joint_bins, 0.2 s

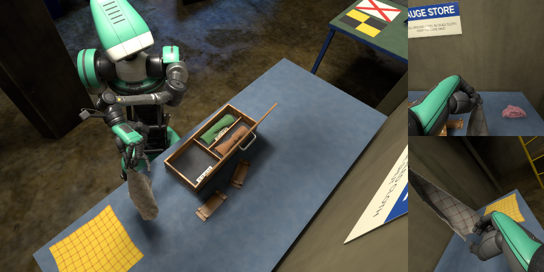R joints 26 -10 -39 105 -48 -61 124, 590 66 1032, 80 57 -20, 58 -82 0, 22, tips 15 31 123, 21 68 125, 4 69 125, -13 69 122, -28 71 109. L joints 113 3 -65 56 24 -99 101, 694 55 1293, 64 -9 -77, -45 -85 -28, 0, tips 13 -53 121, 22 -46 124, 6 -55 127, -13 -47 122, -27 -49 110. Torso joints 237. Base. Camera 1130 254 2069, -56 7 -82, 9 100 2

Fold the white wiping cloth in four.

139 125 124 113 120 120 142 71 127 123 129 128 129 129 128 128 129 128 128 128 128 128 128 128 128 128 128 128 128 128 0 128 128 128 128 128 128 128 128 128 128 128 128 128 128 128 128 128 128 128
